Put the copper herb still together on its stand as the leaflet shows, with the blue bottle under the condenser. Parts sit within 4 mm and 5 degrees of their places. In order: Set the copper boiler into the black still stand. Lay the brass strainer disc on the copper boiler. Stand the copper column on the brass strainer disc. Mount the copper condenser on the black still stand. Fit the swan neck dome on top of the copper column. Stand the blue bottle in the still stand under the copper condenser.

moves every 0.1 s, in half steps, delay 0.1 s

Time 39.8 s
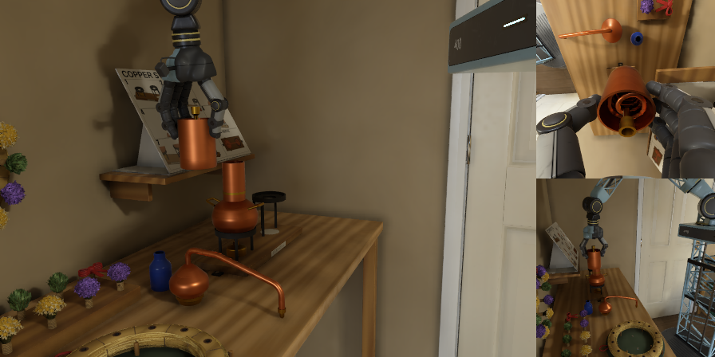C510 R462514506505599513416497555076t500450675i530541678m500550678r470539678e538367479

R569464584500526500500
R565474589500526500500
R562484594498526499500e542504528
R559496599499526497500e536516533
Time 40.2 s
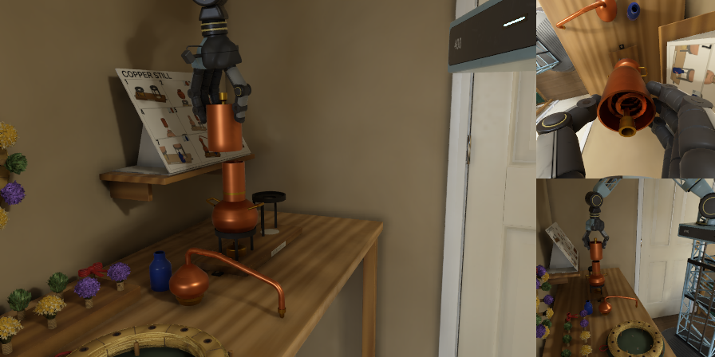C510 R476508523507599512428497569076t500450675i530541678m500550678r470539678e550362482

R557506600501526498500e529522536
R550514598500526500500
R548522599502526501500
R543534599502526501500
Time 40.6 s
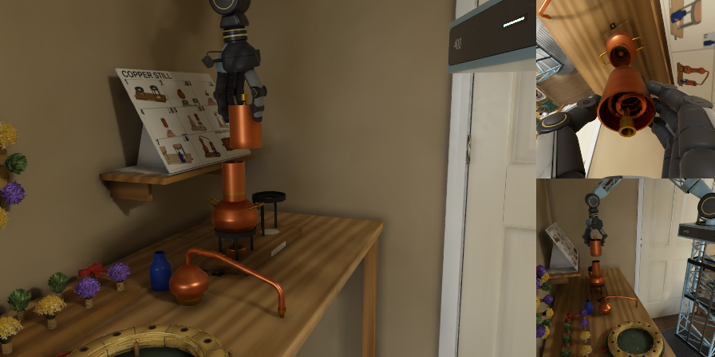C510 R487510544510599509442498581076t500450675i530541678m500550678r470539678e556366490

R539542598503524499500e505554545
R533550592500524500500
R532558590500524500500
R528570580502522501500
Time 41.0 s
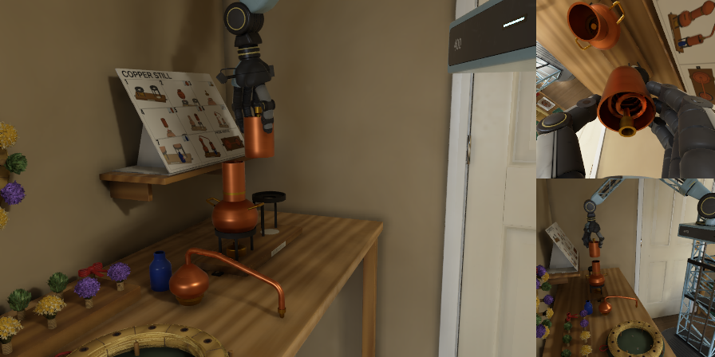C510 R496521566512599507459498591076t500450675i530541678m500550678r470539678e558381502

R521580569503518499500
R514590550503514499500e489580538
R509592536502508501500
R506578518502504501500
